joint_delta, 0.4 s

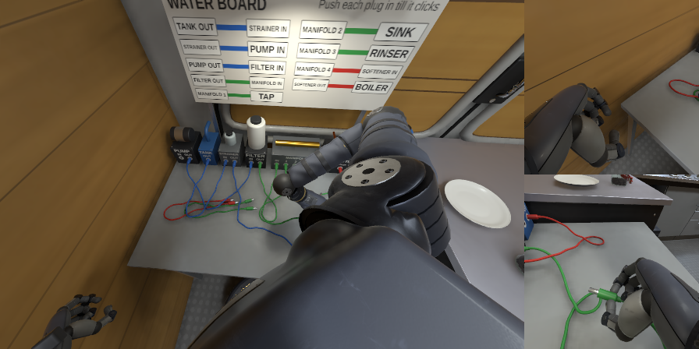R joints 44 71 -99 121 61 -101 -119, 188 -433 68, 7 -48 -87, -98 -18 3, 2, tips 17 34 106, 18 59 108, 6 44 68, -10 40 60, -21 40 54. L joints -32 37 5 139 23 -56 59, 369 242 151, 18 -46 -87, -93 -36 0, 14, tips 17 -27 106, 17 -67 108, 7 -43 75, -10 -40 66, -22 -39 59. Torso joints 802. Base. Head -43 54. Camera 104 -49 704, 43 -40 -81, -68 -73 0

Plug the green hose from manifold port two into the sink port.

R486607439505293539251498t501509495i502490494m500500496r500501497l500501497 L500500500500500500500501t500500500i500501500m500500500r500500500l500500500 B500500500 E501500
